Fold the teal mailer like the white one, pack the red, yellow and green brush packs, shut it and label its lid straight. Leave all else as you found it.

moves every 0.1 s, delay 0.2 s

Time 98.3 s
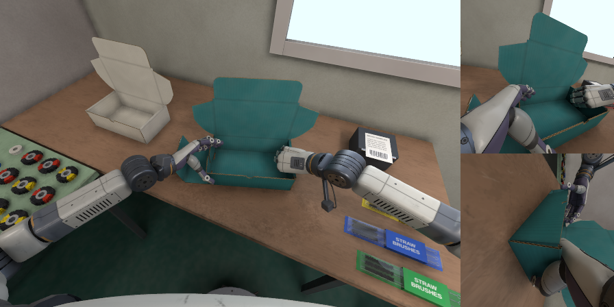C550 R548630355511571570401504511005t510529623i522548625m504549624r488549622l472549609e626590264 L490618346581558500484523404096t516518620i521388620m504388622r488388618l473394601e384599269 E503550

Ll500498498
R500504501 Ll500498498
Rt504516495m500497498r501497499 L500502500t500504498i500496498m500496498r496495497l501496496
R501503501503500500500t504518494i498490495m500496498l501499499 L500500500t499505498r496494496l501495496
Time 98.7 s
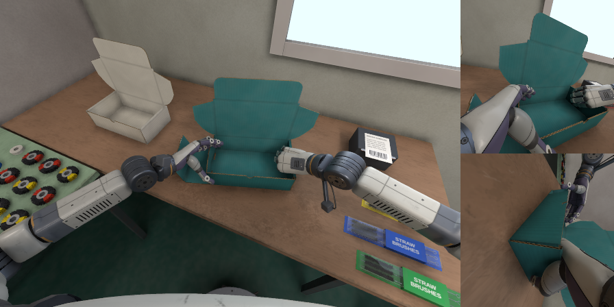C550 R548630355511570571401504511005t510529623i522548625m504549624r487549622l472549609e626590264 L490618346581558500484523404096t516518620i521388620m504388622r487387618l472392600e384599269 E503550

R502502501504499500500 L500497501499500500500i500497498r497494496l501495495
R503501501504498500500i498489495 L500492501l501495495
R504500502504498500500 L500488501l501495495
R504500502504498500500t503518494 L500482501l500494494
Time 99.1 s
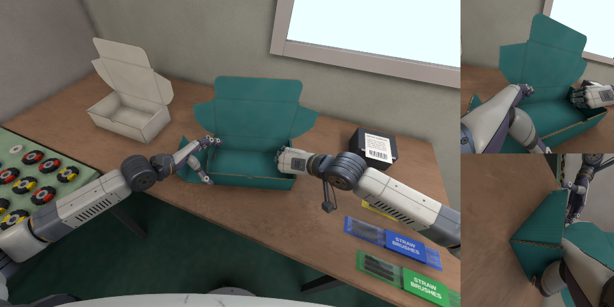C550 R548630355510569572401504510005t510529623i522549625m504549624r488548622l473548609e626590264 L490617346581558500484522404096t515523618i521384618m504384620r486382614l472389597e384599269 E503550

R503500502504498500500t502518495r500498499 L500477501r499499500l500494493
R503500501503498500500 L500470500r501501501l500498497
R502500501502498500500 L500468499r502503502l499500500
L500480500r502503502
